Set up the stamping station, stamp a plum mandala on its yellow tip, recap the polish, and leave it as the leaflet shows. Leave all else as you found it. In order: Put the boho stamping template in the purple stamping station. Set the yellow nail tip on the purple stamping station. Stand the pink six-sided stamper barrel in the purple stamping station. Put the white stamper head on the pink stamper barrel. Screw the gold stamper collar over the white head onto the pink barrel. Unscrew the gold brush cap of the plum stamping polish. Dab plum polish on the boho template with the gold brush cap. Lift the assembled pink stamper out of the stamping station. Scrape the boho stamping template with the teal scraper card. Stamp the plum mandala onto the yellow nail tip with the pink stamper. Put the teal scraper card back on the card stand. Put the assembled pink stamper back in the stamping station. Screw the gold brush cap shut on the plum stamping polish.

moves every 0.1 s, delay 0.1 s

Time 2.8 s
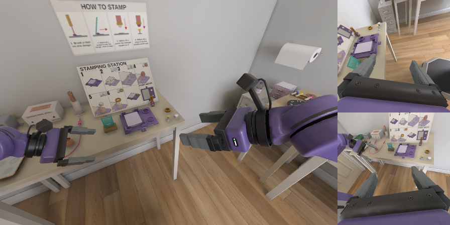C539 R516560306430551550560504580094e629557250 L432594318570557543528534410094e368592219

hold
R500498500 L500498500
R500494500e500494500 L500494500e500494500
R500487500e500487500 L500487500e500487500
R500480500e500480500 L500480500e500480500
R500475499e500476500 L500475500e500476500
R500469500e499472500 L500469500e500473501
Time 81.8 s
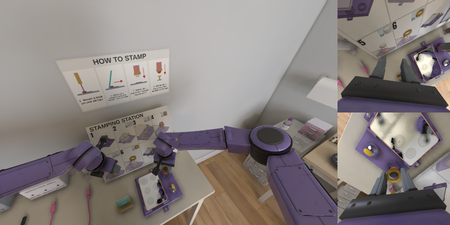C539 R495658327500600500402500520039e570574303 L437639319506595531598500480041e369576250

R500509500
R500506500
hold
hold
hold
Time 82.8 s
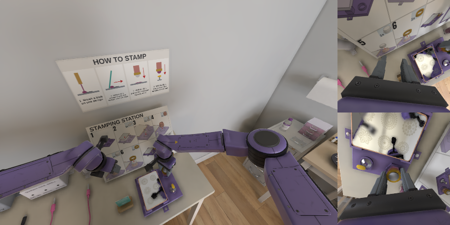C539 R495661328500600500427500569039e570577303 L437639319506595531598500480041e369576250

R500502501500574500500
R500502501500574500500e503517499
R500502501500574500500 L500500500
R500502501500574501500
R500502501500574501500
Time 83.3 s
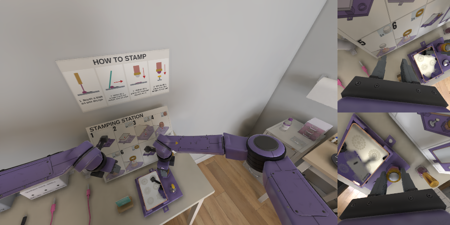C539 R495661328500600500530500595039e572583303 L437639319506595531598500480041e369576250

R500502500500574500500
R500502500500574500500
R500502500500574500500
R500502500500573500500
R500502500500573500500
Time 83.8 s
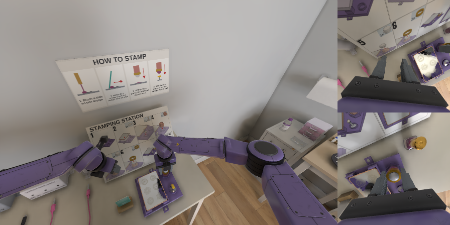C539 R495661328500600500599500515039e573589302 L437640319506595531598500480041e369576250

R500502500500574501500e504521495
R500502500500574501500
R500502499500574501500
R499502499500574500500
R499502499500570500500
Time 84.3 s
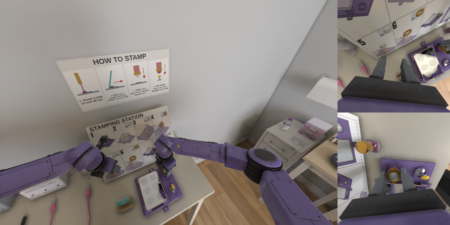C539 R496661328500600500558500418039e574596300 L437639319506595531598500480041e369576250

R499502500500549500500
R499502500500525501500
hold
hold
hold
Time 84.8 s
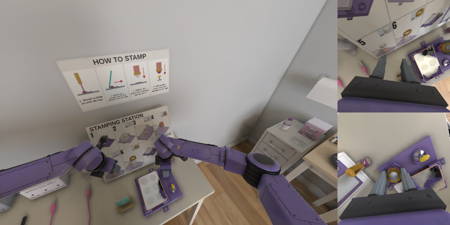C539 R496661328500600500507500400039e574601299 L437639319506595531598500480041e369576250

R499502500500500500511
hold
hold
hold
R500499500500487500500
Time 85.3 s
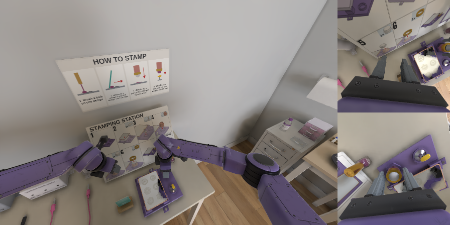C539 R496662327500600500507500400050e574601298 L437639319506595531598500480041e369576249

R500498500500463500500
R500498501500442500500
R500498501500431500500
R500499500500428500500
R500499500500427500500e498486504
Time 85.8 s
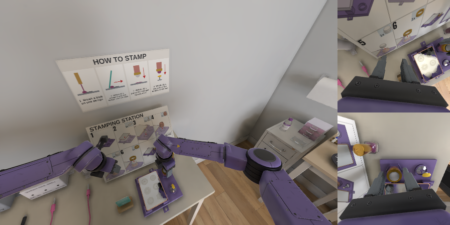C539 R496661328500600500568500427050e574596300 L437639319506595531598500480041e369576249

R500500500500427500500
R500500500500427500500
R499500500500427500500
R499500500499427500500
R499500500499427500500
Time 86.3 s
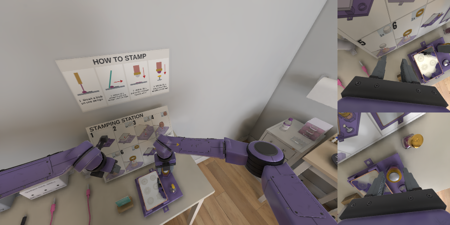C539 R495661328500600500596500529050e573589302 L437639319506595531598500480041e369576249

R500499500500427500500
R500499500500427501500
R500500499500427500500
R500500499500427500500
R500500499500427500500e497490501
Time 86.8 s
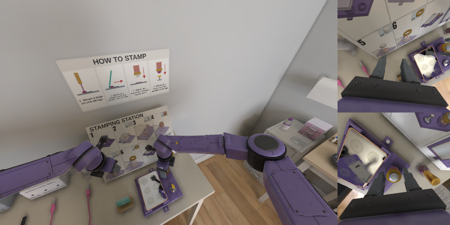C539 R495661328500600500516500599050e572582303 L437639319506595531598500480041e369576249

R501500500500427500500
R501500499500427500500
R501499500500427500500
R500500499500427500500
R500500500500441500500
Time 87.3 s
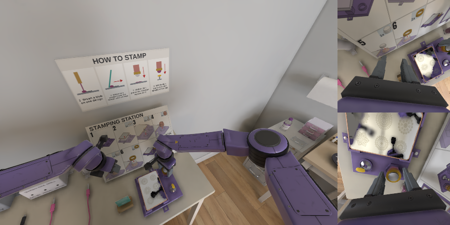C539 R495660327500600500419500558050e570577303 L437639319506595531598500480041e369576249

R500500500500464500500
R500499500500486500485
hold
hold
R500500500
R500500500500513500500
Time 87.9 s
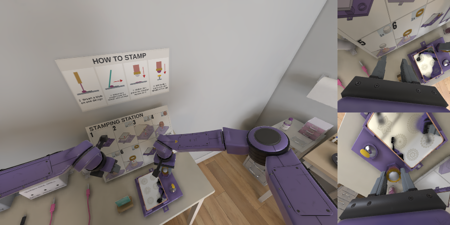C539 R495660327500600500402500519038e570574303 L437639319506595531598500480041e369576249

R500500500500537500500
R499500500500559500500
R499500500500570500500e504513500 Le499500500
R499500500500572500500
R499500500500573501500
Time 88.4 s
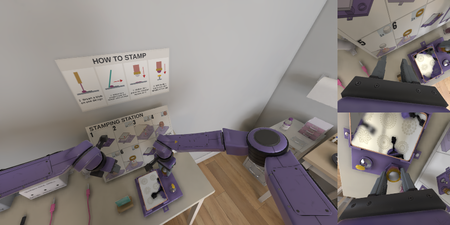C539 R495660327501600500428500569038e570577303 L437639319506595531598500480041e369576249

R500501500500573501500
R500501500500573501500
R500501500500573501500
R500500500500573500500
R500500500500573500500
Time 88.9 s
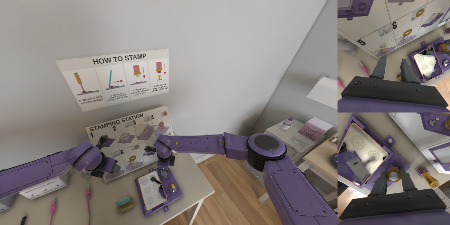C539 R495661328500600500530500595038e572583303 L437639319506595531598500480041e369577249

R499500500500573500500e504518497
R500501500500573501500
R500501500500573501500
R500501500500573501500
R499501500500573500500
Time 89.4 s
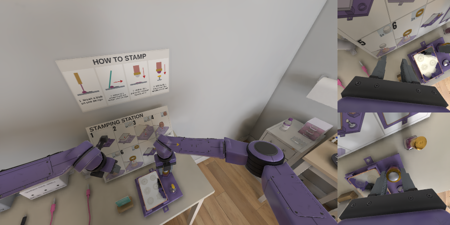C539 R495661328500600500599500515038e573590301 L437639319506595531598500480041e369577249

R499501500500573500500
R499501500500573500500
R499500500500573501500
R499500500501573501500
R500500500501560500500
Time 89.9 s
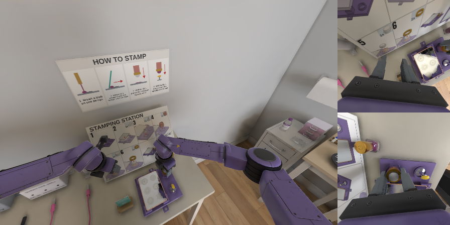C539 R496661328500600499557499418038e574597300 L437639319506595531598500480041e369577249

R500500500500536500500
R500500501500515500500
hold
hold
hold
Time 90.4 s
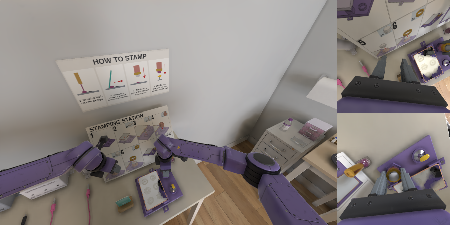C539 R496661327500600500506500400038e574601299 L437639319506595531598500480041e369577249

R500500501501499500512
hold
hold
R500500499500500500500
R500500499500487500500
R500500499500463500500
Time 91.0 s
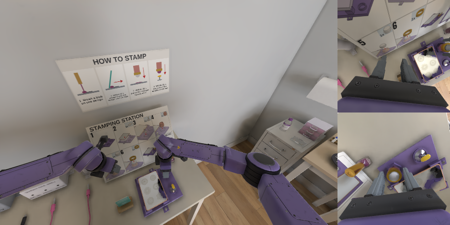C539 R496661328500600500507500400050e574601299 L437639319506595531598500480041e369577249

R500500500500441500500
R500500501500430500500e501485504
R500499501500428500500
R499499500500428500500
R499500500499427500500
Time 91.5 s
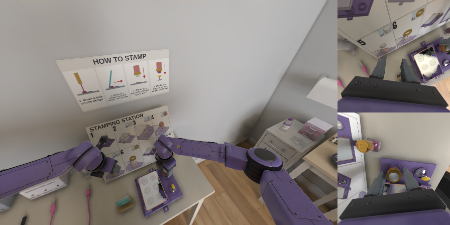C539 R496661328500600500576500435050e574595300 L437639319506595531598500480041e369577249

R499500500500427500500
R500500500500427500500
R500499500500427500500
R500499500500427500500
R500499500500427500500
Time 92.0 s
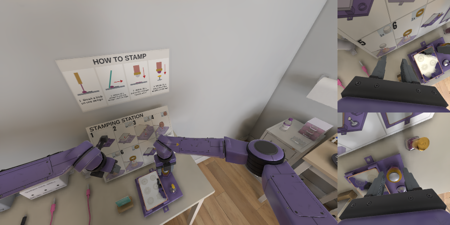C539 R495661328500600500592500540050e573587302 L437639319506595531598500480041e369577249

R500500499500427500500e498490501
R500500499500427500500
R500500499500427500500
R500500500500427500500
R500500500500427500500
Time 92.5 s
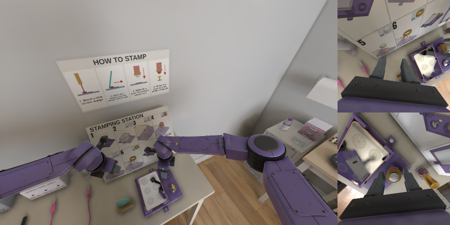C539 R495662327500600500505500600050e572582303 L437640319506595531598500480041e369577249

R500500500500427500500
R500500499500428500500
R500499499500427500500
R500500499500440500500
R501500500500464499500
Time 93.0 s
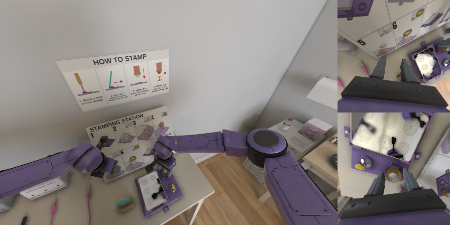C539 R495662327500600500413500549050e570577303 L437640319506595531598500480041e369577249

R500500500500486500485
hold
hold
hold
R500500500500514500496
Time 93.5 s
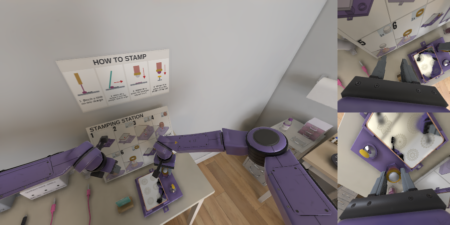C539 R495662327500600500402500519039e569575303 L437640319506595531598500480041e369577249

R500500500500537500500e503509500
R500500500500558500500
R500500500500569500500
R500500500500572500500
R500500500500573500500
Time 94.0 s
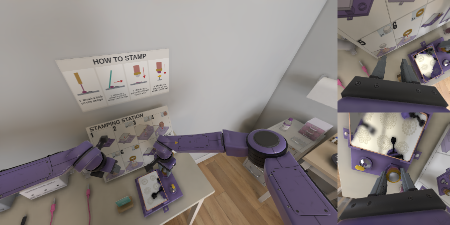C539 R495661327500600500428500569039e570578303 L437639319506595531598500480041e369577249

R500500500500574500500
R500500500500574501500
R500500500500573501500
R500500500500573501500
R500500500500573500500
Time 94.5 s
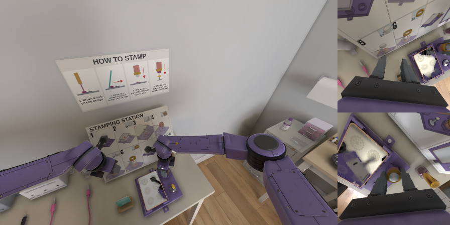C539 R495662328500600500530500595039e572583302 L437639319506595531598500480041e369577249

R499500500500573501500e503517498
R499500500500573501500
R499500500500573501500
R499500499500573501500
R499500499500573501500
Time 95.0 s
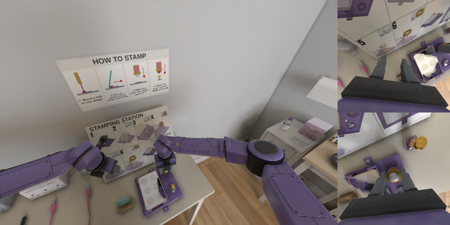C539 R495661328500600500599500515039e573589302 L437639319506595531598500480041e369577249

R499500500500573501500
R499500500500573501500e501521495
R499500500500573500500
R499500500500573500500
R499500500500561500500
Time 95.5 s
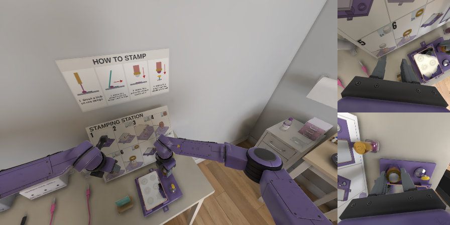C539 R496662328500600500558500419039e574597300 L437639319506595531598500480041e369577249

R500500500501537500500
R500500500500516500500
hold
hold
R500500500500501500515
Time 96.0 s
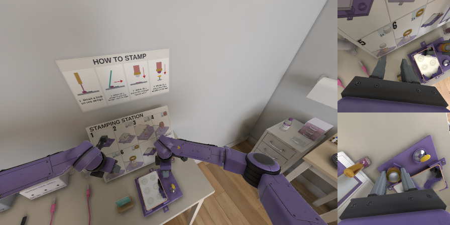C539 R496662327500600500507500400039e574601299 L437639319506595531598500480041e369577249

hold
hold
R500500500500500500500
R500499500
R500492500
R501483500500499500500
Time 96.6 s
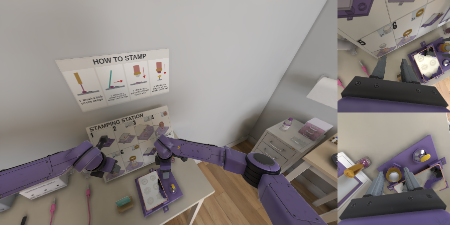C539 R496662328500600500507500400054e574601299 L437639319506595531598500480041e369577249

R506472500500494499500
R514467500501488497500
R526468500501478494500
R536473501502470493500
R544479501503464492500
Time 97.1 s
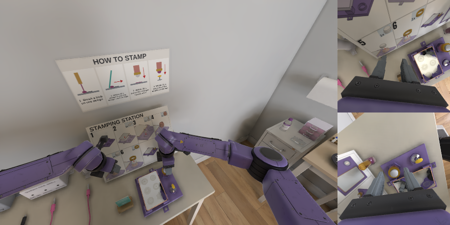C539 R500651328503600501520501402054e578593300 L437639319506595531598500480041e369577249

R547483502504463492500
R548487502505462491500
R547489503505463492500
R547491503506463493500
R547492503507463494500 L501500500
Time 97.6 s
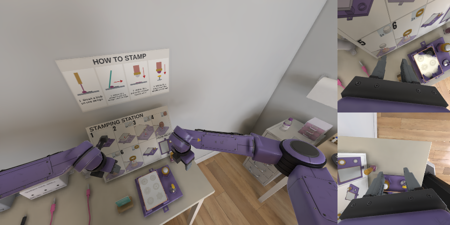C539 R520643329511599512569501428054e593581296 L437639319506595531598500480041e369577249

R547493503508462495500 L505500502499504500500
R547494503508462495500 L510500503498510501500
R546495503508463496500 L519500507497520501500
R546496503508463498500 L528500510497529502500
R546497502509464499500 L535500512496536502500
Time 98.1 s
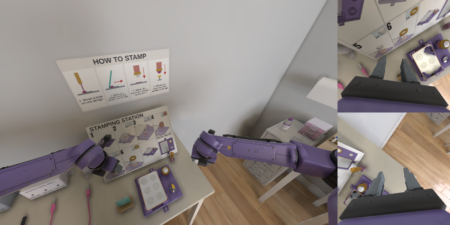C539 R540640330507595530597500477054e613575282 L440639320509596528595500470041e370576253

R545497503509464501500 L538500513496539503500
R532498505509468504500 L538500513496540503500e524495541
R514498510509470508500 L538500513497540503500
R490499514509470511500 L537501513497540503500
R473499518510469514500 L536501513498540504496
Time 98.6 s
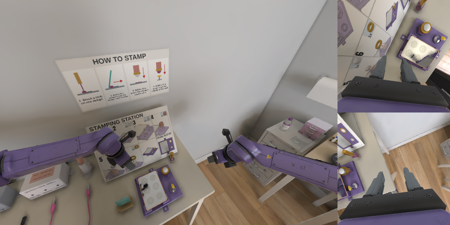C539 R556639332484590541596504529054e629577258 L456639326517598514564500423041e378573270

R463500519510467516500 L536501513498540504500
R461502518510467517500 L536501514499540504500
R461502517510466517500 L536501514500540505500
R462504515510467516500e487516525 L535502514500540505500
R462506515510466516500e484522528 L535502514501540505500
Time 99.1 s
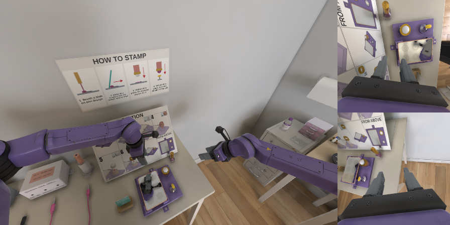C539 R542639340446576535568515572054e628580261 L472640332515599501508500400037e395569286

R463508514510466517500 L535502514501540504500
R464510512510466517500 L535502515502540504500
R466512511510466518500 L535503515503540504500
R469515509511466518500 L535503516503541504500
R472519508511467517500 L535504516504540504500
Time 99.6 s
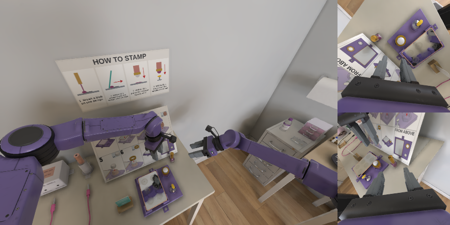C539 R527643346418556509520514597054e618592274 L487641338506600496449500414037e415567297

R476524506510471515500 L537505517504538503500
R480528505508476512500 L537507517504534502500
R486526504505485507500 L531509514503523501500
R492521503503493503500 L522510509
R497513501 L512507505501503500500
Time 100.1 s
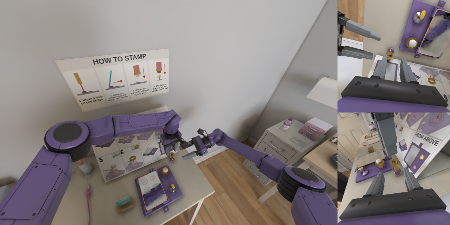C539 R516653348410538478477501597054e598604288 L503644345500600499412500453037e435568301

R499507500 L505504501
L501501500
hold
hold
hold
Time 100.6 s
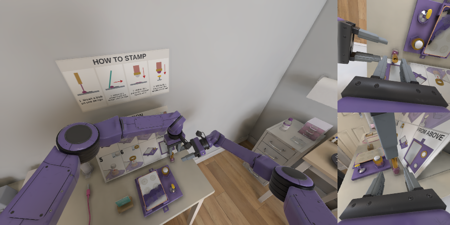C539 R515657349410538477475500597054e595606289 L506646347500600500410500455037e439570301

hold
R496503500 L498500501
R490507500500499500500 L495500502
R481513499500497500500 L493500503
R475517498500496500489 L493500502
R473517496
R475515495500498500500
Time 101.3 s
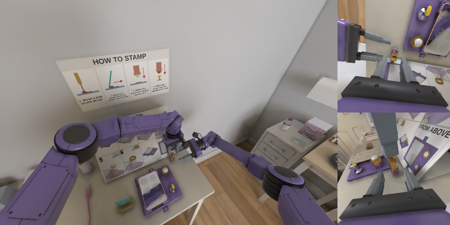C539 R510661349411538475473500596045e589608291 L504646347500600500411500455037e437570301

R480511495 L500499500
R484508496
R489504497
R494502499
hold
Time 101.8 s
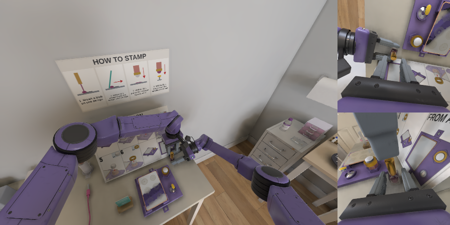C539 R502666347411537473471500596043e583611292 L504646348500600500411500455037e437570301

hold
hold
R500500500500500500478
hold
hold
hold
